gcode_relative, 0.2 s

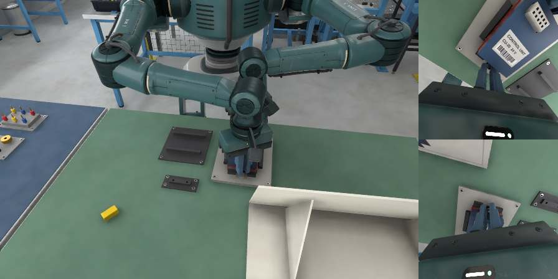R 479 0 892, 1 0 -100, 26 -97 0, 8. L 346 29 892, -1 0 -100, 25 -97 0, 8. Base. Camera 910 -93 1400, -73 2 -68, 6 100 -3

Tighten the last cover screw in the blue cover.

T1 G91 G1 X0.1 Y-2.7 Z0.0 A0.0 B0.2 C-21.1 S0.0
T2 G91 G1 X-0.4 Y2.2 Z0.1 A-0.2 B-0.2 C-21.1 S0.0
